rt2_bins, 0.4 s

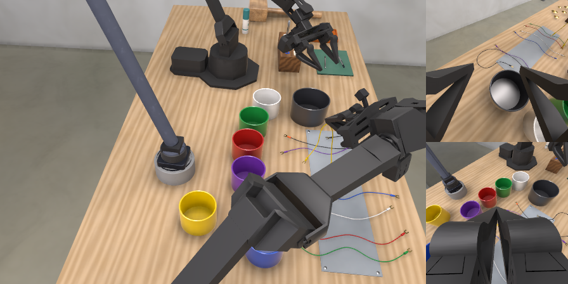R 340 6 212, -63 52 -58, 64 77 -1, 0. L 352 318 158, 59 -57 -57, -67 -74 6, 66. Camera 212 -594 706, -14 70 -70, 98 19 0

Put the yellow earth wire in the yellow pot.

0 101 110 138 127 125 125 255 128 128 128 128 128 128 0
